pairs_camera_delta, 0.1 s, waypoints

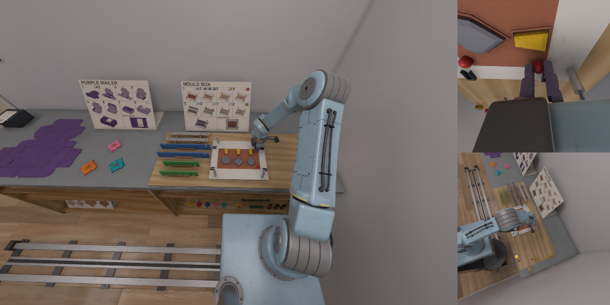R 164 -17 880, 0 59 80, -23 -78 58, 15. Base. Head 1 54. Camera 742, 0 -59 -80

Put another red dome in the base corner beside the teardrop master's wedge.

position x=+0 y=+3 z=+5 rotation rx=+0.0 ry=+0.1 rz=+0.2 grip=-5 | base forward=+0 left=+0 turn_left=+0.0 | head pan=-0.3 tilt=+0.0
